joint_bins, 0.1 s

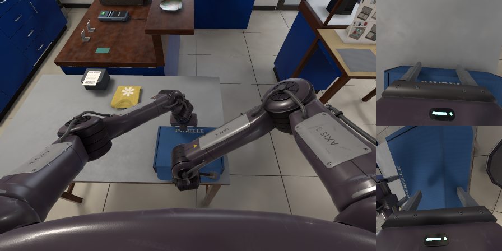R joints 74 1 -127 97 -59 -52 99, 384 -1 87, 52 -1 -85, -85 2 -52, 91. L joints 55 6 -80 49 -51 -37 -67, 588 19 65, 30 -1 -95, -3 -100 0, 90. Torso joints 913. Base. Head 0 57. Camera 125 1 790, 54 0 -84, 0 -100 0

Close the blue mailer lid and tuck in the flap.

128 128 129 128 127 128 129 209 128 128 128 129 128 128 128 208 128 128 128 128 128 128
